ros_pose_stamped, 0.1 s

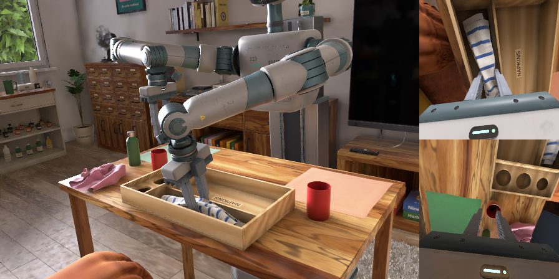R 520 -224 151, 0 0 -100, 100 0 0, 40. L 710 108 32, -24 0 -97, -97 2 24, 33. Base. Camera 1309 674 460, -72 -63 -28, -64 77 -6
right_pose: {position: {x: 0.5202, y: -0.2235, z: 0.1515}, orientation: {x: -0.707, y: -0.707, z: -0.001, w: 0.002}}
right_gripper: {position: 0.0400}
left_pose: {position: {x: 0.7097, y: 0.1084, z: 0.0315}, orientation: {x: 0.694, y: -0.710, z: -0.085, w: 0.087}}
left_gripper: {position: 0.0326}
base: {forward: 0.0000, left: 0.0000, turn_left: 0.000}

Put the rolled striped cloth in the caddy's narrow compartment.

right_pose: {position: {x: 0.5199, y: -0.2233, z: 0.1517}, orientation: {x: -0.707, y: -0.707, z: 0.000, w: 0.002}}
left_pose: {position: {x: 0.7132, y: 0.1087, z: 0.0506}, orientation: {x: 0.694, y: -0.710, z: -0.081, w: 0.082}}
left_gripper: {position: 0.0329}
